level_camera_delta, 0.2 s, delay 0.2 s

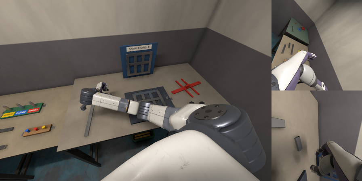R -199 558 489, 60 70 40, -55 0 84, 22, tips 15 21 125, 15 73 125, 6 44 74, -10 40 66, -21 39 59. L -459 182 231, -10 10 99, 97 -20 12, 96, tips 15 12 123, 21 -106 124, 4 -106 125, -13 -107 122, -28 -104 102. Base. Head -37 48. Camera 645, 0 74 67, 100 0 0

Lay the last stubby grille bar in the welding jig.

R448529499500526501499t499500500i500500500m500500499r500500500l500500500 L500500500500500500500 B500500500 E501500
